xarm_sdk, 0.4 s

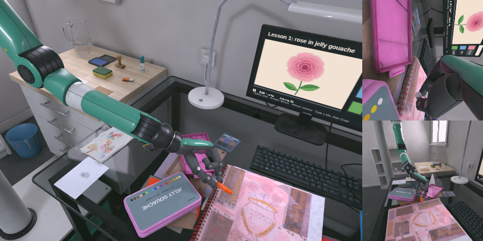R 221 -796 807, -25 -75 -62, 94 -33 2, 0, tips 22 44 153, 24 72 155, 9 55 79. Camera -233 -931 1411, 67 39 -63, 52 -85 2
arm.set_servo_cartesian([221.4, -796.3, 806.6, 178.5, 51.8, 69.6])
arm.set_gripper_position(0)
arm.move_thumb(21.7, 44.2, 152.7)
arm.move_index(24.3, 72.4, 154.6)
arm.move_middle(8.6, 55.0, 79.1)

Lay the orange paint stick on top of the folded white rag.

arm.set_servo_cartesian([224.7, -710.0, 838.3, 177.1, 51.3, 72.8])
arm.set_gripper_position(3)
arm.move_thumb(22.4, 54.5, 149.2)
arm.move_index(26.0, 61.8, 150.9)
arm.move_middle(8.6, 55.0, 79.0)
